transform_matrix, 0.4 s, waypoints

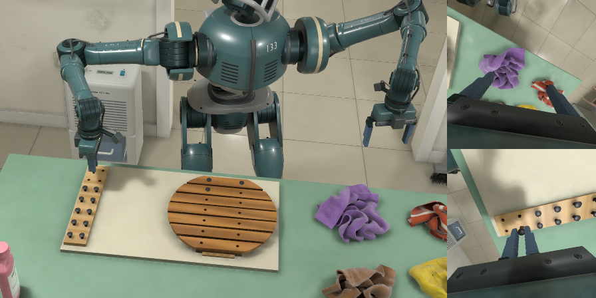R 290 -493 871, 0 -1 -100, 97 -25 0, 14. L 437 338 1018, 0 0 -100, 0 100 0, 110. Base. Camera 1766 -457 2218, -73 18 -66, 18 98 6
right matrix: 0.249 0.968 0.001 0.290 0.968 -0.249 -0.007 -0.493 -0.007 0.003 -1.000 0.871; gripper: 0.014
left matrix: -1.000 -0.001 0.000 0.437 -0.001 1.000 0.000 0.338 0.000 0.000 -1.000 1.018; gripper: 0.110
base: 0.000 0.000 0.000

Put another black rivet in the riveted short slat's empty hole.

right matrix: 0.248 0.969 -0.003 0.333 0.969 -0.248 0.001 -0.358 0.000 -0.003 -1.000 0.876; gripper: 0.007
left matrix: -1.000 0.000 0.000 0.437 0.000 1.000 0.000 0.338 0.000 0.000 -1.000 1.018
